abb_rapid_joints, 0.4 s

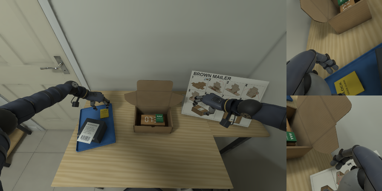R joints 81 79 -108 113 59 -15 11, 509 -308 191, 27 4 -96, 75 61 24, 50, tips 15 14 124, 24 79 125, 6 79 125, -10 40 66, -21 39 59. L joints 65 43 -88 57 122 -53 -78, 596 272 81, -1 0 -100, -28 96 1, 51, tips 15 -14 125, 24 -80 126, 7 -80 126, -10 -40 66, -22 -39 60. Torso joints 786. Base. Head 0 48. Camera 129 0 716, 67 0 -74, 0 -100 0
T_ROB_R: MoveAbsJ [80.8,78.9,-108.2,112.8,59.3,-15.4,11.1], vmax, fine, tool0;
T_ROB_R: g_MoveTo 50.2;
T_ROB_R: Set_thumb [15.1,14.1,124.0];
T_ROB_R: Set_index [23.5,79.3,125.3];
T_ROB_R: Set_middle [6.4,79.4,125.5];
T_ROB_R: Set_ring [-9.6,39.8,65.6];
T_ROB_R: Set_little [-21.5,39.4,59.2];
T_ROB_L: MoveAbsJ [65.0,42.8,-88.2,57.3,121.8,-53.2,-78.1], vmax, fine, tool0;
T_ROB_L: g_MoveTo 50.8;
T_ROB_L: Set_thumb [15.0,-14.2,125.0];
T_ROB_L: Set_index [23.9,-80.3,126.2];
T_ROB_L: Set_middle [6.5,-79.8,125.5];
T_ROB_L: Set_ring [-9.6,-40.0,66.3];
T_ROB_L: Set_little [-21.5,-39.4,59.6];
Set_torso [785.8];
Set_base [0.0,0.0,0.0];
Set_head [-0.1,47.9];

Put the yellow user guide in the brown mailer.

T_ROB_R: g_MoveTo 50.1;
T_ROB_R: Set_thumb [15.1,13.9,124.0];
T_ROB_R: Set_index [23.5,78.8,125.2];
T_ROB_R: Set_middle [6.3,79.5,125.5];
T_ROB_R: Set_little [-21.3,39.5,59.1];
T_ROB_L: MoveAbsJ [61.2,38.1,-85.8,48.9,122.8,-54.4,-85.1], vmax, fine, tool0;
T_ROB_L: g_MoveTo 62.3;
T_ROB_L: Set_thumb [15.0,-7.9,124.7];
T_ROB_L: Set_index [23.9,-84.9,125.4];
T_ROB_L: Set_middle [6.5,-85.4,125.2];
T_ROB_L: Set_ring [-9.7,-40.0,66.4];
T_ROB_L: Set_little [-21.4,-39.4,59.6];
Set_head [-0.2,48.0];
